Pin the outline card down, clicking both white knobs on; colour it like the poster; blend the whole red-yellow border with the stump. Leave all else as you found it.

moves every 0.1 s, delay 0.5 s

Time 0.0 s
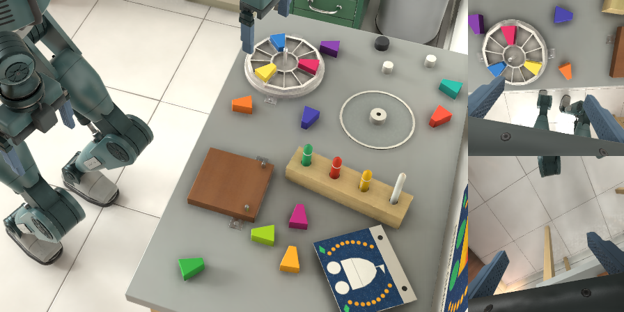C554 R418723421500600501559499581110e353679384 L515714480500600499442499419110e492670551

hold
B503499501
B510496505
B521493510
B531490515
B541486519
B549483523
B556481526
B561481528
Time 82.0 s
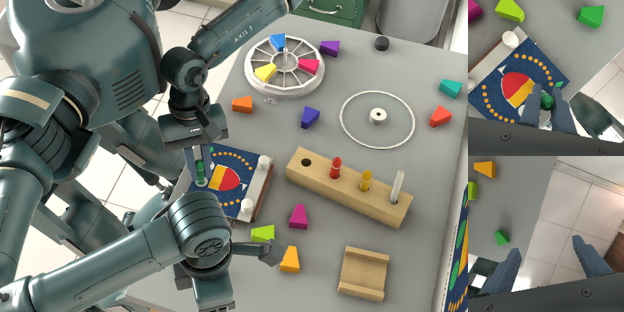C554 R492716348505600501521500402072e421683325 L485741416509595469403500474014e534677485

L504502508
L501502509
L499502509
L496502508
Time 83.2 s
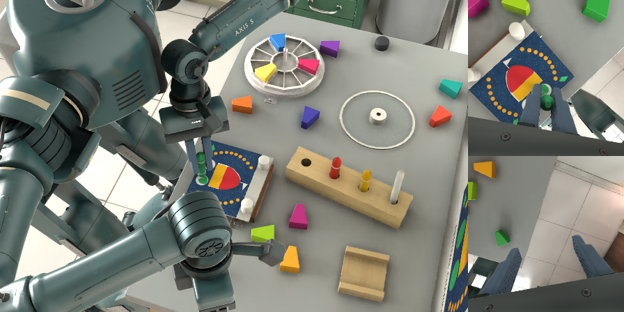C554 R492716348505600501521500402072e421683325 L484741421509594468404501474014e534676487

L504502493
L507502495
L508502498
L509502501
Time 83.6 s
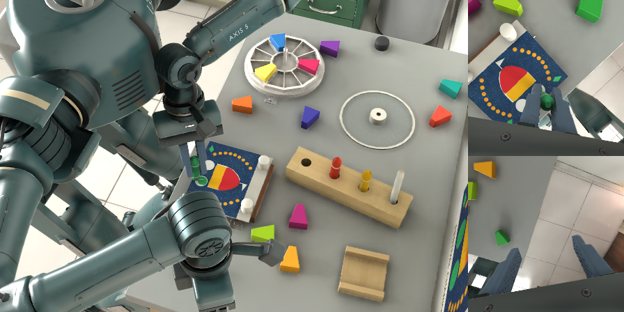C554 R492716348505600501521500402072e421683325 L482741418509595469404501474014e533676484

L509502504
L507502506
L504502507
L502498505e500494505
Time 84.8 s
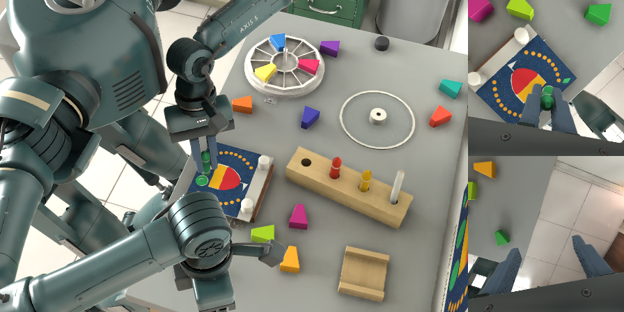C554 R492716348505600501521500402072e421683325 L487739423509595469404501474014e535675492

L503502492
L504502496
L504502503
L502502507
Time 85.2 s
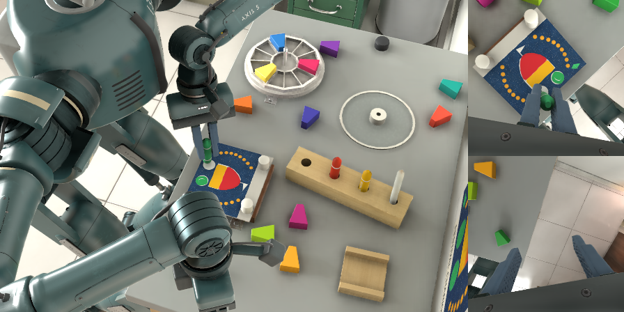C554 R492716348505600501521500402072e421683325 L488741428509594468403500474014e536676496

L499502507
L496502505
L494502502
L493502498
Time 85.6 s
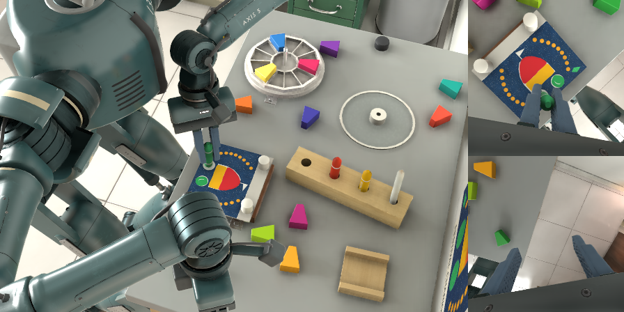C554 R492716348505600501521500402072e421683325 L488741426509595469404500474014e536676495

L495502495
L499502493
L502502494
L504502496
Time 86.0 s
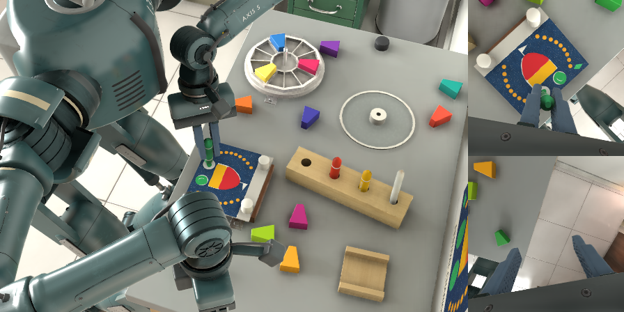C554 R492716348505600501521500402072e421683325 L488741428509594468404501474014e536676497

L506502498
L508502498
L508502498
L506502502
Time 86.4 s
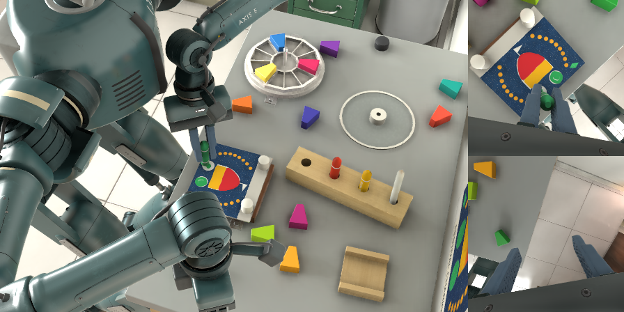C554 R492716348505600501521500402072e421683325 L487741426509595469404501474015e536676494

L504502507
L501502509
L499502509501500500500
L496502507
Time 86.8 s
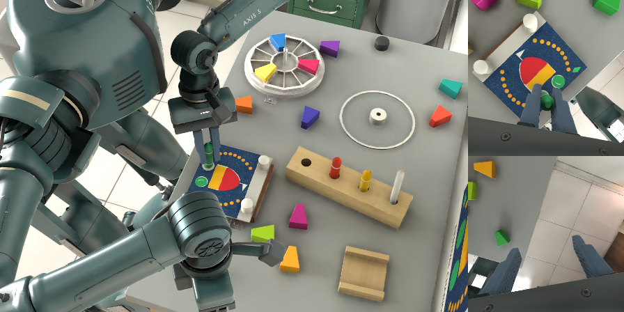C554 R492716348505600501521500402072e421683325 L489741426509595469403500474014e536677496

L494502506
L492502503
L491502500
L491502496
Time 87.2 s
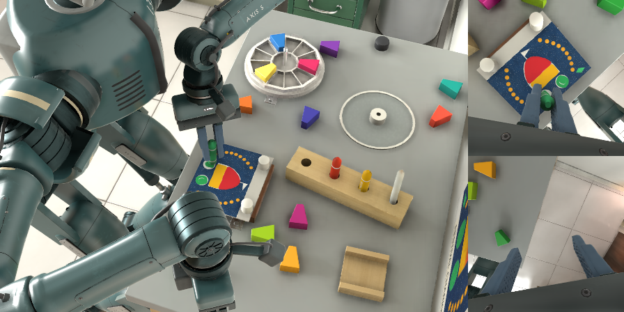C554 R492716348505600501521500402072e421683325 L490741428509594468403501474014e537677499

L493502494
L496502493
L499502492
L502502492e499498496
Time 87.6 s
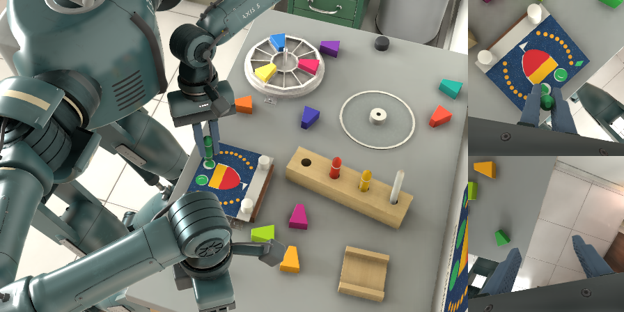C554 R492716348505600501521500402072e421683325 L487741430509595469404501474014e536676497

L504502492
hold
L502502498
hold
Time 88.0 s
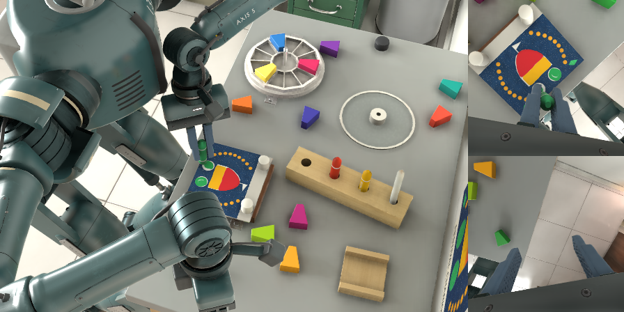C554 R492716348505600501521500402072e421683325 L485741427509595469403501474014e536676493

hold
L504502498
L508502498
L509502501
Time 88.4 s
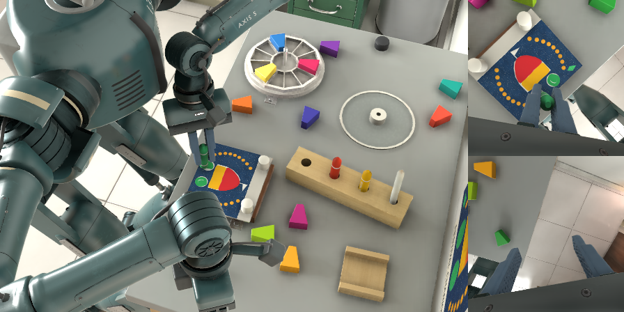C554 R492716348505600501522500402072e421683325 L486741425509595469403500474014e535676493

L509502504
L506502506
L504502507
L502502505
hold
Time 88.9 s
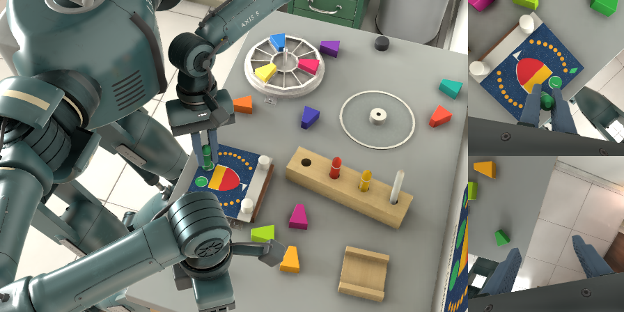C554 R492716348505600501521500402072e421683325 L488741425509595469403500474014e536676494

hold
L500497499
L497492496
L492493487
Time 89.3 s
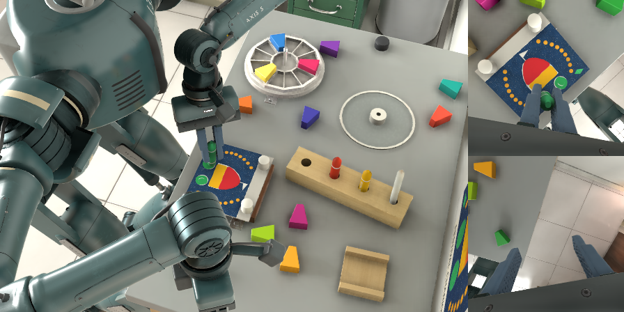C554 R492716348505600501521500402072e421683325 L490741427509595469403500474014e536676497

L487499481
L489506484
L495509492
L501507496
L504503496
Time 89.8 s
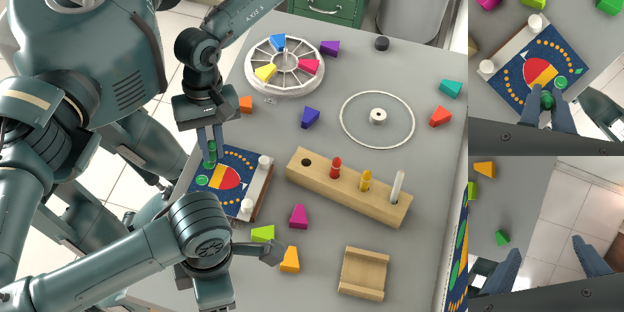C554 R492716348505600501521500402072e421683325 L489739426509595469404501474014e536675495

L505503494
L503503494
L497503498
L492503502
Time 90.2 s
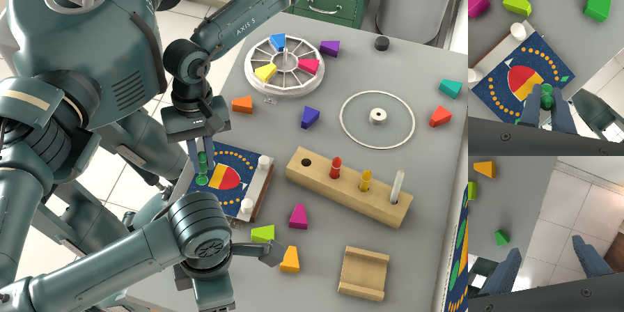C554 R492716348505600501521500402072e421683325 L486741420509595469403501474014e534676488

L489503503
L489503502
L496503505
L504503508
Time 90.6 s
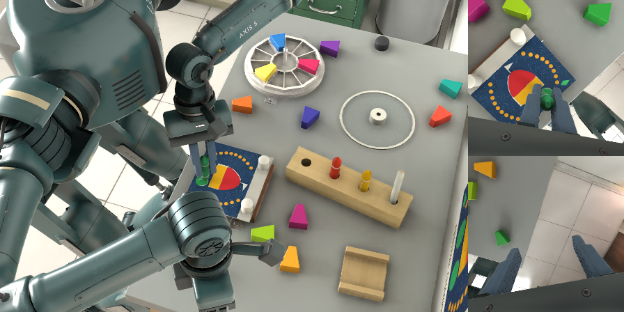C554 R492716348505600501522500402072e421683325 L487741418509595469403501474014e534676487

L506503507
hold
hold
L502497501
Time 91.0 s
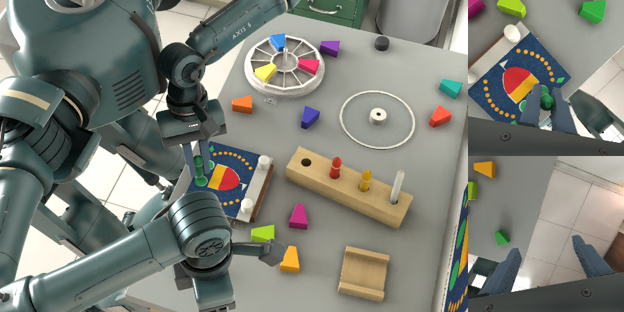C554 R492716348505600501521500402072e421683325 L483741419509595469404501474014e533676485

L504489501
L514478501499498499500
L526471503498495499500e502484527
L537468504497494499500
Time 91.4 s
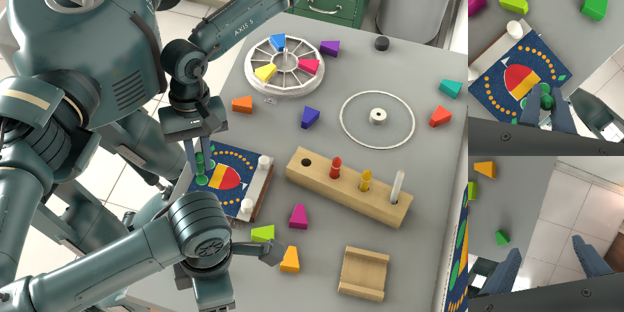C554 R492716348505600501521500402072e421683325 L484741421509595468403500474014e534676488

L544469504497493499500
L549478505497492499500
L553489506497492499500
L555502506497493498500
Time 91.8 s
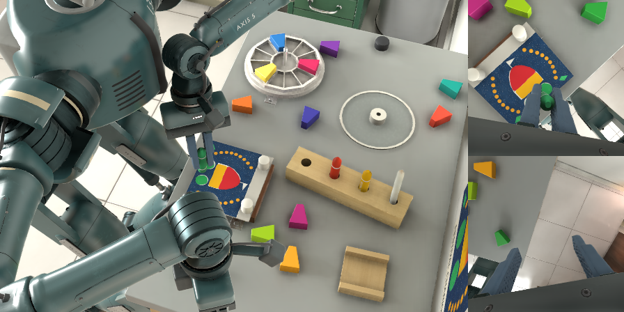C554 R492716348505600501521500402072e421683325 L488735421510594468404501472014e535672494

L554511506497493498500
L547518505497493498500e502514521
L540520504497494498500
L529516503498496499500
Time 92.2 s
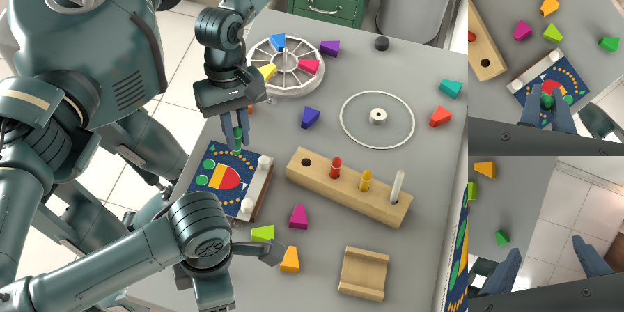C554 R492716348505600501521500402072e421683325 L507724423514593465407500462014e536672509

L517511502499497499500
L508505501
hold
hold
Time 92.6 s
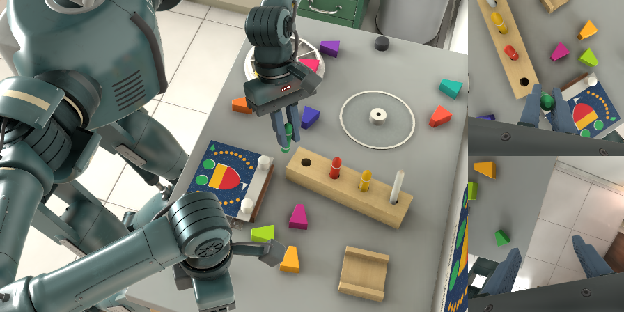C554 R492716348505600501521500402072e421683325 L528729425520591463412500453014e537678519

hold
L499504500
L498508501
L498514501
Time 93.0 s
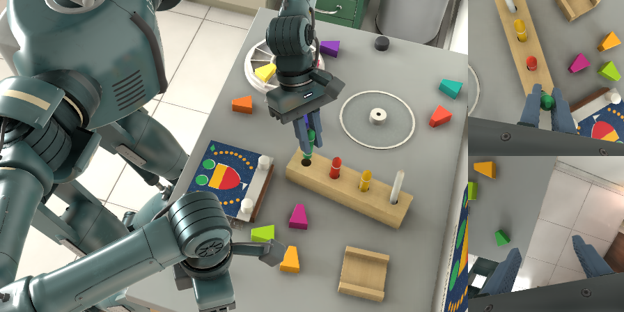C554 R492716348505600501521500402072e421683325 L535733426523590463413501450014e538680520

L499518501
L499519500
L500517500
L500513500
L500509500
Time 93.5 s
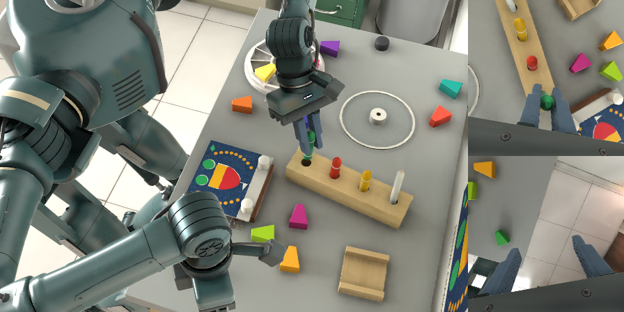C554 R492716348505600501521500402072e421683325 L535735426523590463413501450014e538682520

hold
L500501500
hold
hold
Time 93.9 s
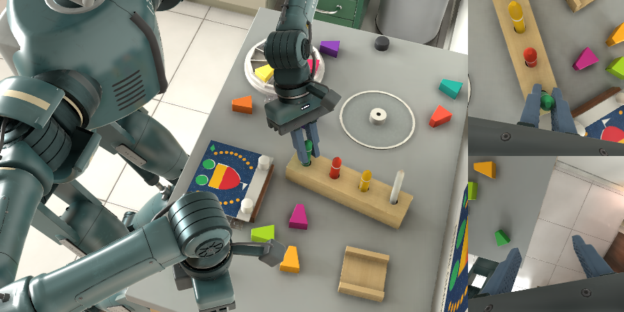C554 R492716348505600501521500402072e421683325 L535743426523590463413501450014e538686520

L500500500499500500521
hold
hold
L500499500
hold
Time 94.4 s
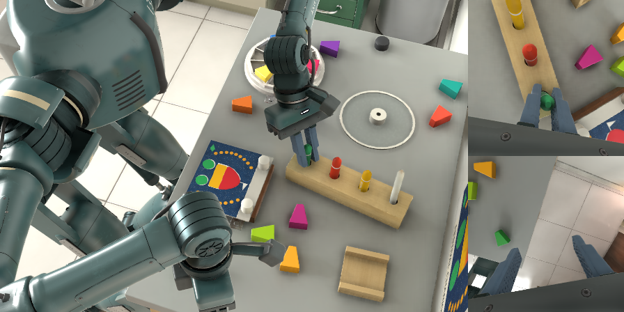C554 R492716348505600501521500402072e421683325 L534745426523590463413501450014e539687520

hold
hold
hold
hold
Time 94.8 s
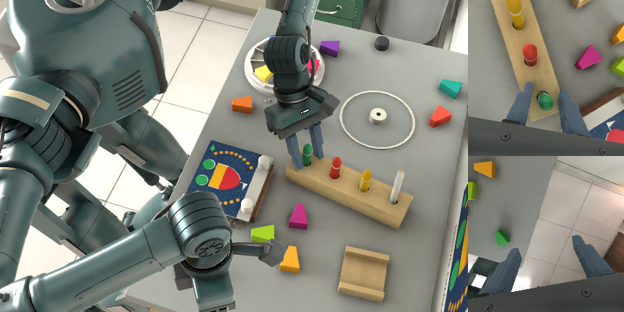C554 R492716348505600501521500402072e421683325 L534744426522590462413500450035e538687520

hold
L501501501500500501472
hold
L501501501
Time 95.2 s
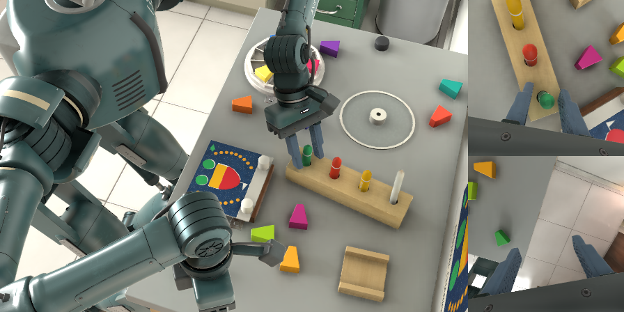C554 R492716348505600501521500402072e421683325 L534744426523590462413500450035e539687520

hold
hold
hold
hold
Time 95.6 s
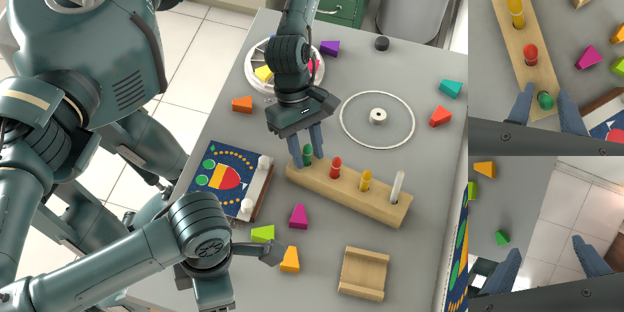C554 R492716348505600501521500402072e421683325 L535745426522590462413500450028e538687520

L500495500
L500487500e499490501
L499474500e498483501
L496466499501500500500e497479498
L485464497502502500500
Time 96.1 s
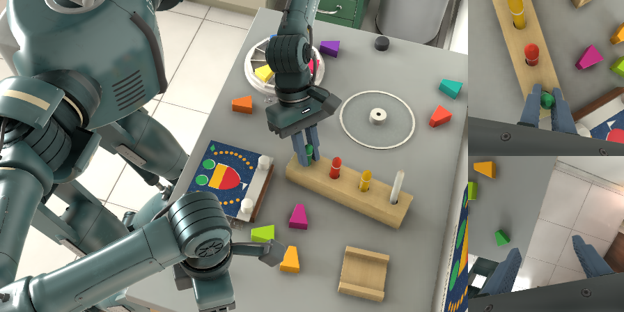C554 R492716348505600501521500402072e421683325 L535745427522590462413500450014e538687521

L472467495502504501500
L459475493503506502500
L451484492504507502500
L447494491504508502500e497485469
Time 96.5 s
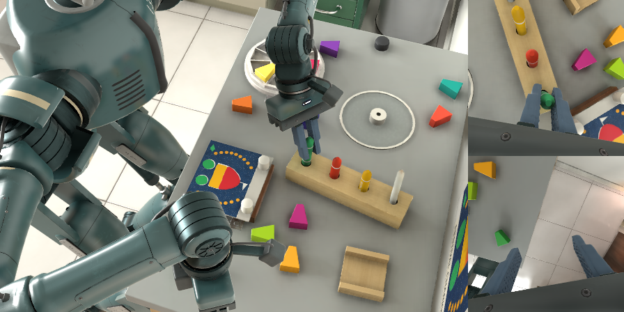C554 R492716348505600501521500402072e421683325 L534735427522590462413500450014e538681521

L446500491504508502500e496487466
L448509491504508502500e496493463
L450517492504508502500e496499461
L457524493504507502500e496504463
